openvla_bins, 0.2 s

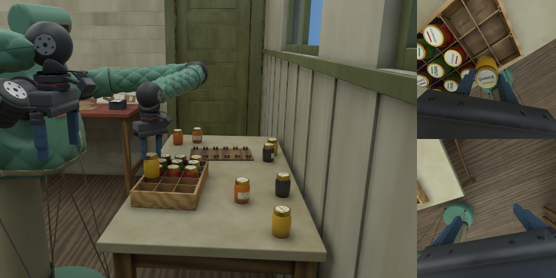R -314 16 757, -1 97 26, -14 26 -96, 110. L -199 55 1245, -1 97 25, -79 15 -60, 46. Base. Camera 526, 0 -97 -26

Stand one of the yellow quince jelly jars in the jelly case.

128 128 128 128 128 128 255 128 149 133 128 128 128 84 128 128 128
